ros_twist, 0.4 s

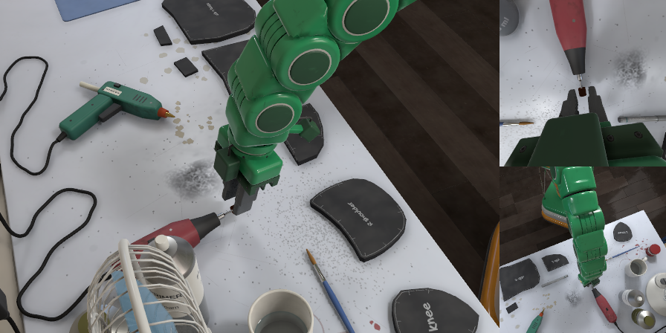R 716 485 798, 20 11 -97, 82 -56 11, 21. Camera 454 945 1485, 30 -58 -76, -92 -39 -6

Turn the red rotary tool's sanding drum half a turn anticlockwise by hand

twist: {linear: {x: 0.015, y: -0.011, z: -0.001}, angular: {x: 0.39, y: 0.57, z: 0.01}}
gripper: {position: 0.021}
